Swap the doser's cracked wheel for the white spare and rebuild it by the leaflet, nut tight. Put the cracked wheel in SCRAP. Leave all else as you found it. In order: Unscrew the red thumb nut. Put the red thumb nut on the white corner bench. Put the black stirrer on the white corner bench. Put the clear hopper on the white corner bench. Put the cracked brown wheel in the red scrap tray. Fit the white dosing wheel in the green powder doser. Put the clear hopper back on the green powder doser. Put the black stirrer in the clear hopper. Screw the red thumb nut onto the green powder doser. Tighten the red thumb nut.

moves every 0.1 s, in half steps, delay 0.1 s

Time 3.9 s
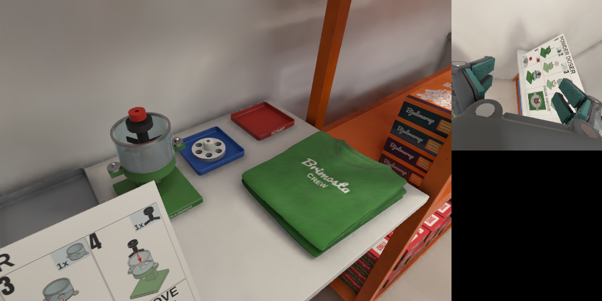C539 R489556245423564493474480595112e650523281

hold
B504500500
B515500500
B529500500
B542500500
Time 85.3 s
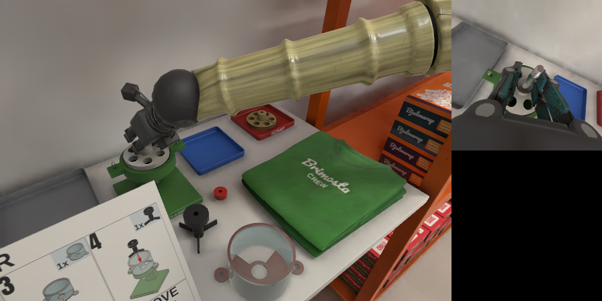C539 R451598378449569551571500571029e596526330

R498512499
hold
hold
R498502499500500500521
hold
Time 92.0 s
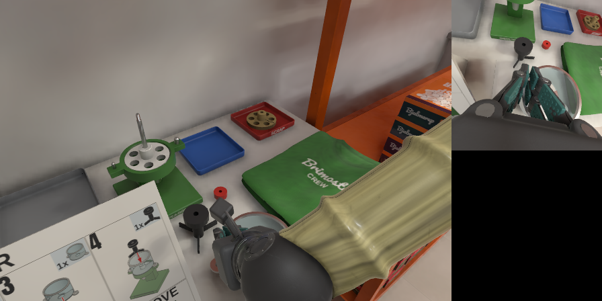C539 R496607324473571565592500538006e615507309

R451418537503480499500
R449416536503478499500
R453414534503478499500
R453416534501478498500
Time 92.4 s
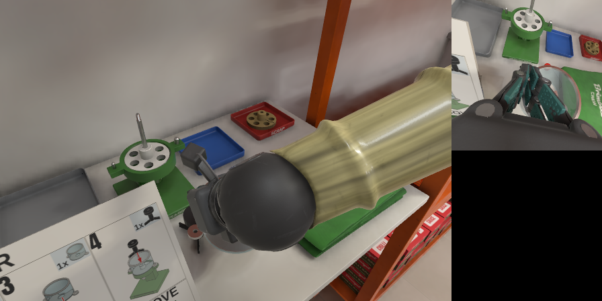C539 R485589332464571560585499552006e620509309

R452416535501480498500
R452416535503480499500
R452416535503478499500
R452418535503480499500e489518524
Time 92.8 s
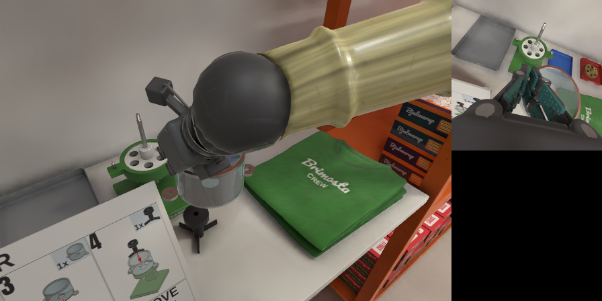C539 R476573339457571555577499563006e620510312

R456422533503482499500e484518523
R461432529503482499500e483512518
R472450520502488501500
R483470510502494501500
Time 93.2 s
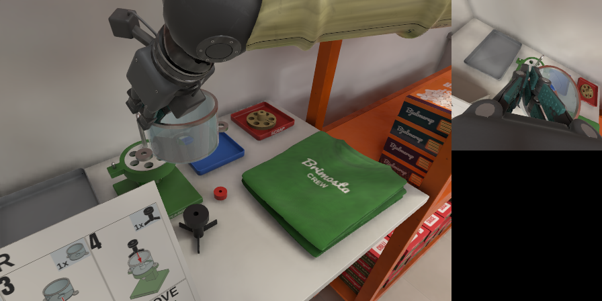C539 R466557346449572548567498574006e616514316

R492486502503496499500
R498492499
hold
hold
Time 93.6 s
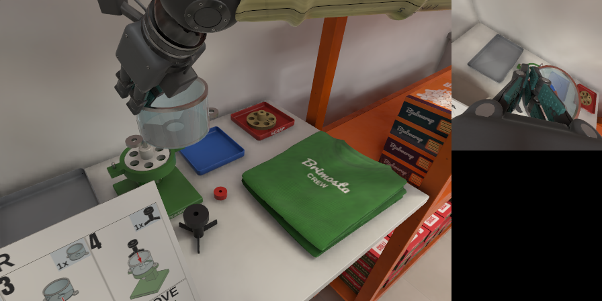C539 R464553348447571547565498576006e615514317

hold
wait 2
R487498508
R474498521
R453498538501502498500
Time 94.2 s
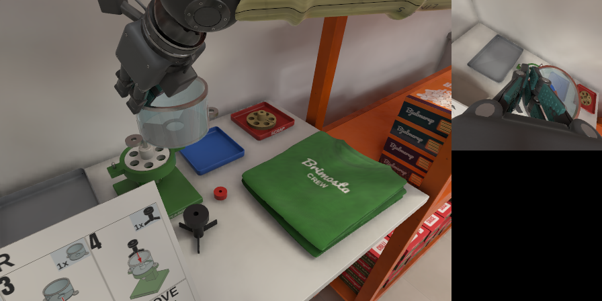C539 R462553349447571547565498576006e612515318

R435496553
R423496561
R424500562502502501500
R442510550
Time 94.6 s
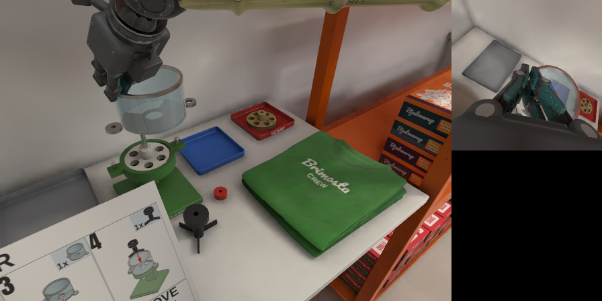C539 R450553359448572547565497576006e600517321

R463522530
R484540513
R495558504
R500574500
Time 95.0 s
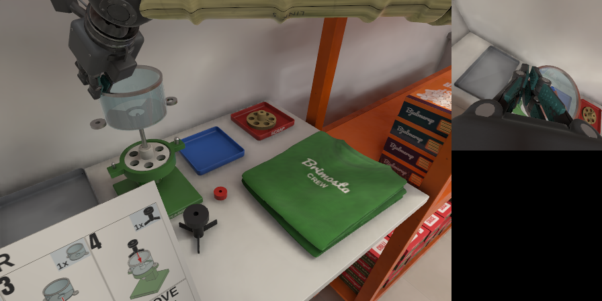C539 R441559367448571547566498575006e591520324

R501580498
R501566498
R501546498
R501532498
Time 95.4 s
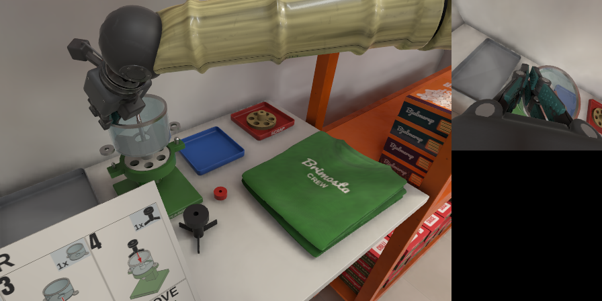C539 R441576367448571548566498575006e591524327

R501526498
R501522498
R501520498
R501520498
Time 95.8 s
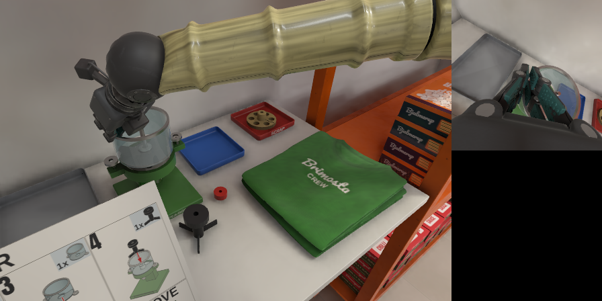C539 R441582367448571548566498575006e590525328

R500520500
R500510500
hold
hold
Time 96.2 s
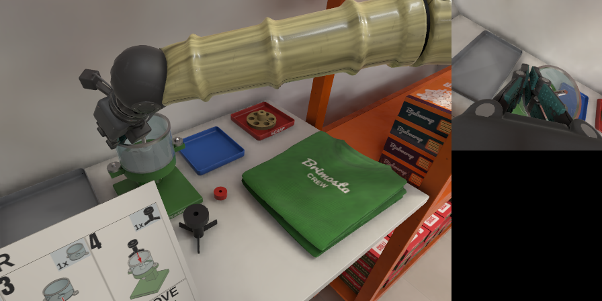C539 R441585367448571547566498575006e590526329

R498500499500502500524
hold
hold
hold
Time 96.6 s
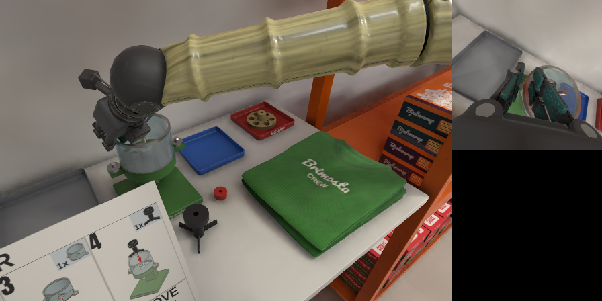C539 R441585367448571548566498575030e590525329

hold
hold
R501500498
hold
hold
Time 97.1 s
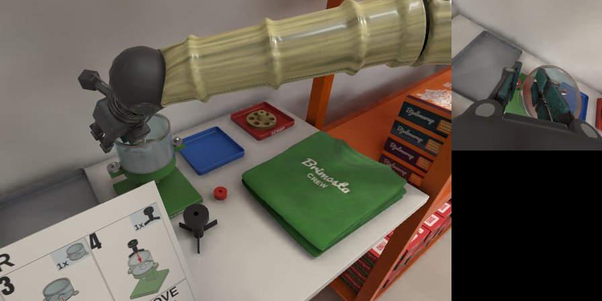C539 R441585367448571548566498575030e590525328

hold
R500488500
R500472500
R500450500
R501436498500500500503
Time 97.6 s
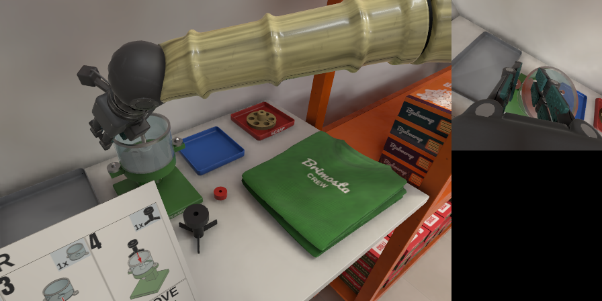C539 R441583367448571548566498575030e590525328

R506444494
R517466490500500500506
R541488479499502502500
R566504467499502502507
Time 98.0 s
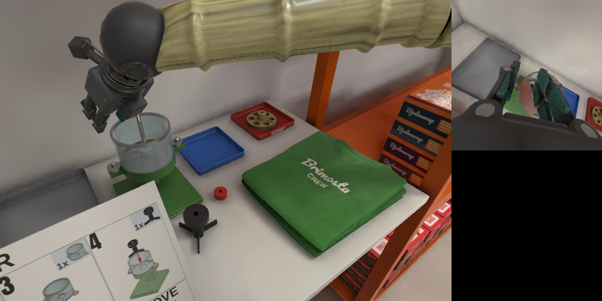C539 R444572365448571548566498575039e596521325

R581516458500502500500
R585526456500502500506
R586536454498502499500
R586540454498502499507
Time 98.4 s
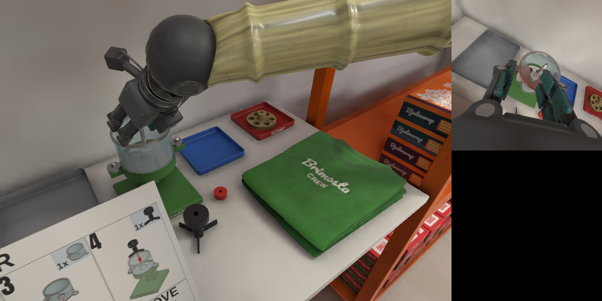C539 R461576356448570549568499574053e613519323

R581552458498502499500
R573564463498504499507
R561578471
R547586476498502499505
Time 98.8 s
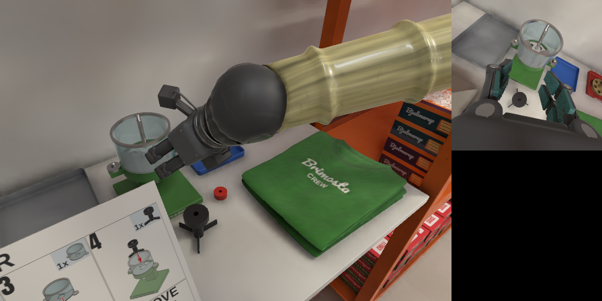C539 R479588348449570550569499572067e626521321

R531590482498502499500
R519584489498502499500
R509562494498502499500
R503540499
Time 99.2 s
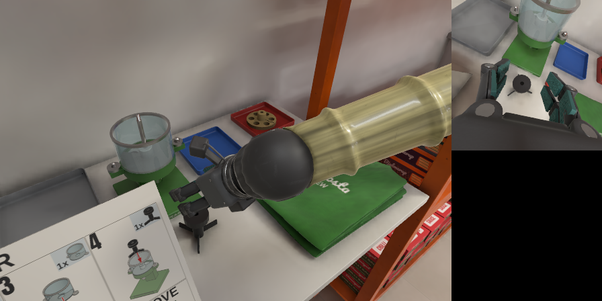C539 R485604344450571550570500572072e627524324

R499518497
R498504499500500500503
R500498500500500500503
R500500500500500500503
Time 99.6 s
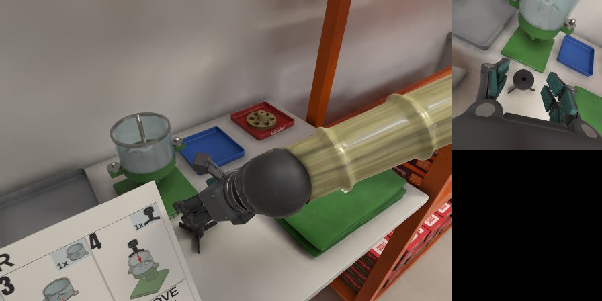C539 R485609344450571550570500571075e626526326

hold
hold
hold
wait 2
R495512504
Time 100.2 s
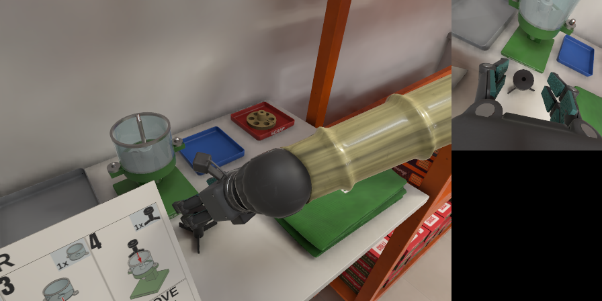C539 R485610344450571550570500571075e626526326

R489526509
R482544517
R479550520
R483544515
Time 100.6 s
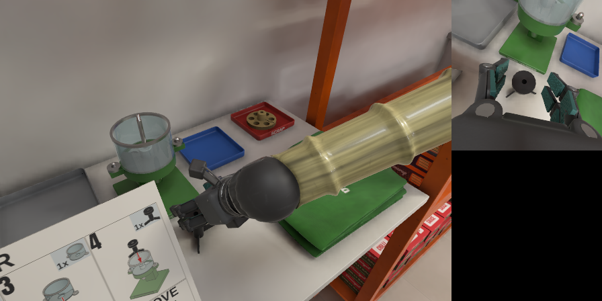C539 R482618347450571550570500571075e621529330

R489528509
R495512504
hold
hold
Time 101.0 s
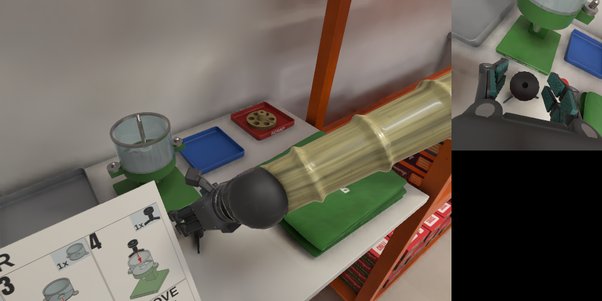C539 R480622349450571550570500571075e618531332

R498500499500500500466
hold
hold
hold
hold
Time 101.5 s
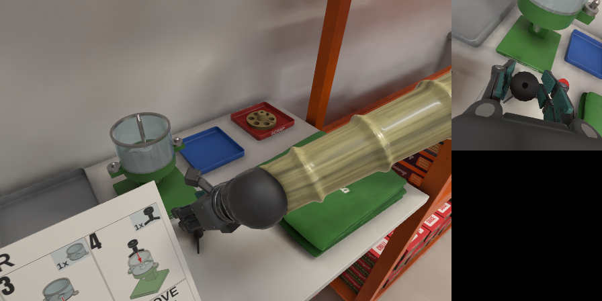C539 R480622349450571550570500571052e618531332

hold
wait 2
R500486500
R500468500
R501440498
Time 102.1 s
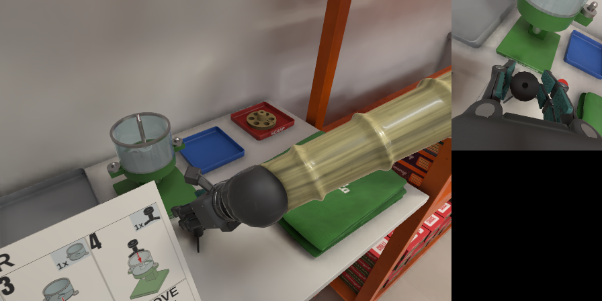C539 R480620349450571550570500571052e619531332

R501418498e523472472
R498402499e526472469
R496396502
R494394506
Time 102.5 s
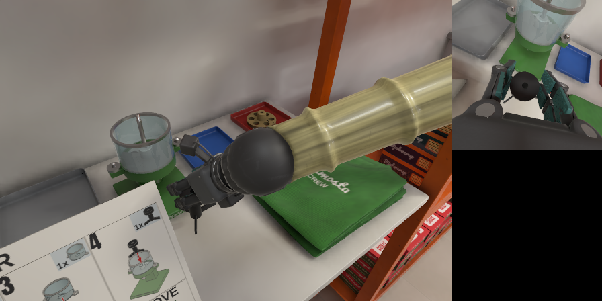C539 R480602349450571550570500571052e623525326

R491392510
R486394514
R480398518
R473402525
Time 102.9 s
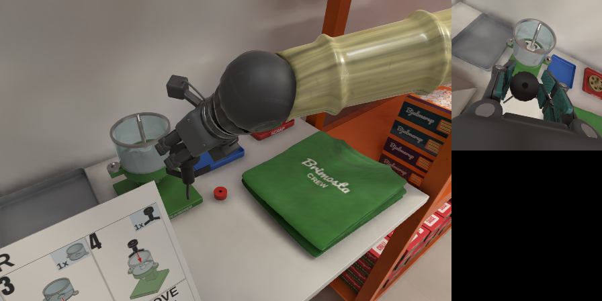C539 R478579352450571549570500571052e626519320

R465406534
R458418541
R457436543
R465460537
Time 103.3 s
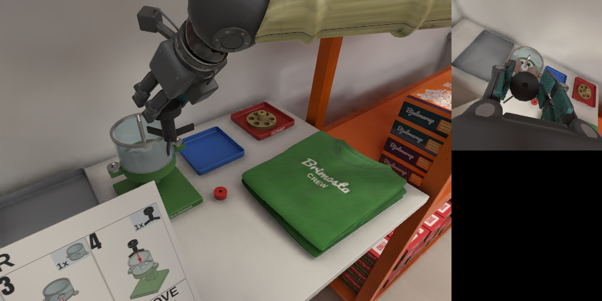C539 R470560359450571549570500571052e620517319

R476480525
R488490511
hold
R501498498
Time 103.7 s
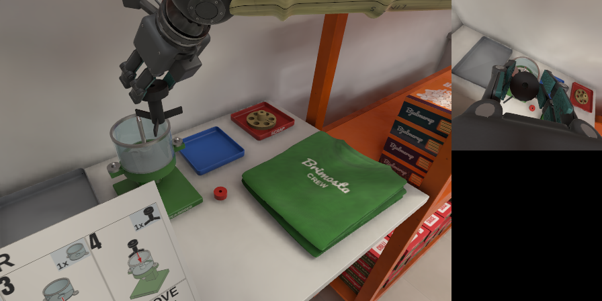C539 R465556364450571550570500571052e614516319

hold
hold
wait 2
R489500509
R477500523
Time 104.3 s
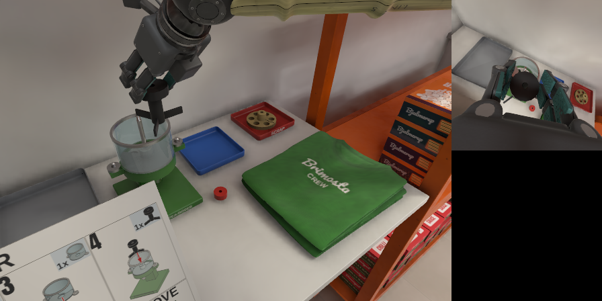C539 R466556364450571550570500571052e614516320

R459500540
R446502551
R445504552
R455508545
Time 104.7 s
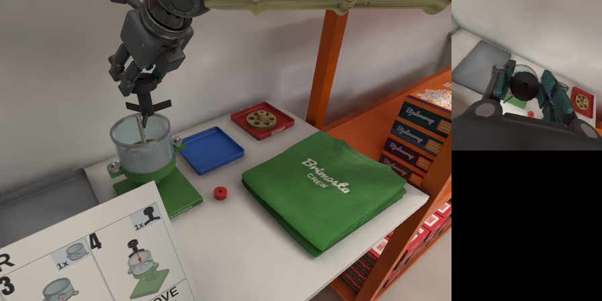C539 R456556373450572549570500571052e602520324

R475512527
R492520509
R498522499
R498524499
